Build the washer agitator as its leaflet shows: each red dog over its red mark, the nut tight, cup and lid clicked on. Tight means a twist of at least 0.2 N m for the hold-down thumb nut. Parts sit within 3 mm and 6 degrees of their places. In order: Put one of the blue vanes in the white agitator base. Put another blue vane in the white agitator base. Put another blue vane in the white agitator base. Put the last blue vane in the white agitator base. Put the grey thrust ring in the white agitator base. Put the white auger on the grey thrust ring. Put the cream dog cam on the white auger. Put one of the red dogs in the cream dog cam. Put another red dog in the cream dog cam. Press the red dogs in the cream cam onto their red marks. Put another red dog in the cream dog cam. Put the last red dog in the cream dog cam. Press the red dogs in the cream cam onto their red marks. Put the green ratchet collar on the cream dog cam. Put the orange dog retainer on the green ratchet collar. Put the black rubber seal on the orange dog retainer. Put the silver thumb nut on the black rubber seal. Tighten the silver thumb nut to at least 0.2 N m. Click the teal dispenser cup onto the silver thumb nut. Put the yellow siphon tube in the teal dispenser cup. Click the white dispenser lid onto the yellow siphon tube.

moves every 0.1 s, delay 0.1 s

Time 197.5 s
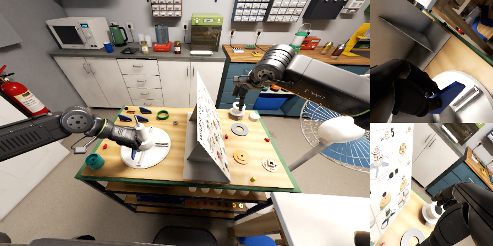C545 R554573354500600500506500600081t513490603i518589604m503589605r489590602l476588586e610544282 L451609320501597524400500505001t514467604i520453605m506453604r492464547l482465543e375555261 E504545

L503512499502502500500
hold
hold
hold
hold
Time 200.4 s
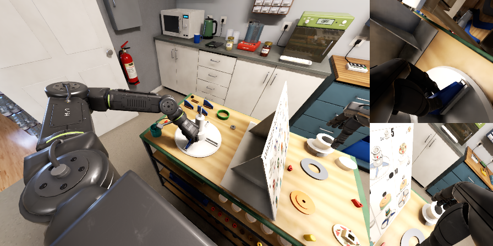C547 R623573287500600500571500570081t513490603i518589604m503589605r489590602l476588586e617543197 L525616330515598514432500573001t513467605i520454605m506454605r491464547l482465542e432556339 E545547

E631506
E607505
E576503
hold
hold
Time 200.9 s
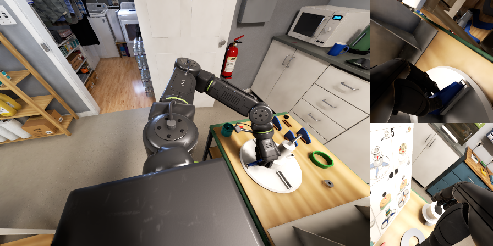C548 R634572206500600500599500516081t513490603i518589604m503589605r489590602l476588586e576543135 L578616298520598502487500599001t513467605i520454605m505454604r491464547l482465542e508555359 E581549

hold
hold
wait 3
E497500
E482500
Lt501482492m500507497 E456500
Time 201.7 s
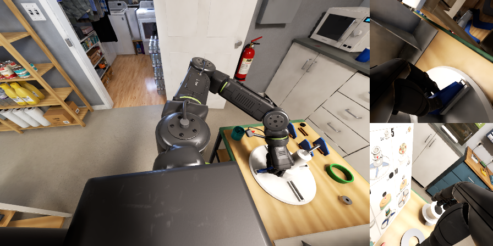C548 R633572203500600500599500514081t513490603i518589604m503589605r489590602l476588586e574543134 L580616297520598502489500599001t513467605i520454605m505454604r491464547l482465542e511555359 E582549

E425500
E395500
E370500
E353500
E345500
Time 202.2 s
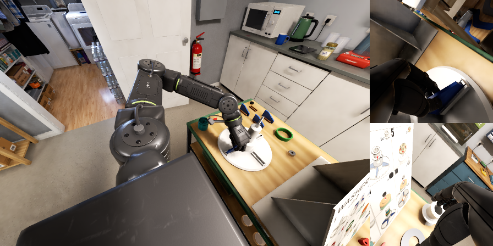C548 R631572268500600500581500558081t513490603i518589604m503589605r489590602l476588586e610543179 L540616326517598511444500583001t513467604i520454605m506453605r491464547l482465542e450555349 E554549

E346500
E357500
E376500
E403500
E435500
